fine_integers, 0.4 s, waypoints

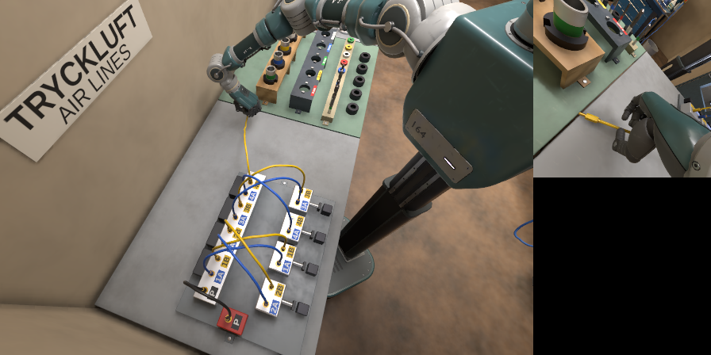R 252 -551 46, 11 0 -99, -84 54 -9, 7, tips 18 31 106, 18 63 108, 6 43 74, -10 40 66, -21 39 60. Base. Camera 476 132 821, -20 -43 -88, -92 40 2
25208,-55140,4581,-14655,26669,-817,709,1763,3119,10639,1783,6327,10794,635,4329,7431,-988,4020,6576,-2140,3871,5995,0,0,0

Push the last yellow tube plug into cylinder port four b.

24387,-58002,2454,-16886,26556,-1812,766,1746,3031,10658,1782,6301,10791,631,4348,7393,-993,4015,6546,-2115,3874,6000,-1,9,1
